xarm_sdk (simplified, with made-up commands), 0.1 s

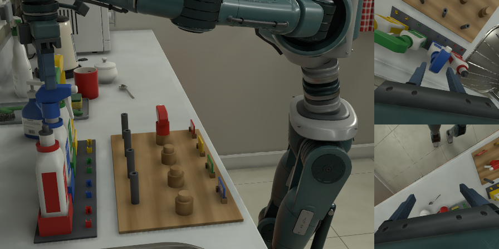R 370 -190 317, 0 0 -100, 0 100 0, 110. L 572 442 270, 1 0 -100, -54 84 0, 50. Base. Camera 166 1354 569, 13 -91 -38, -99 -14 0
right.set_servo_cartesian([370.5, -190.5, 317.2, 179.9, 0.0, 180.0])
right.set_gripper_position(850)
left.set_servo_cartesian([572.2, 442.0, 269.7, -180.0, 0.5, -147.5])
left.set_gripper_position(388)
base.move(0.0, 0.0, 0.0)

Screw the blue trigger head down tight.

right.set_servo_cartesian([370.6, -190.1, 317.2, 180.0, 0.0, 180.0])
left.set_servo_cartesian([572.2, 441.9, 273.7, -180.0, 0.5, -119.3])
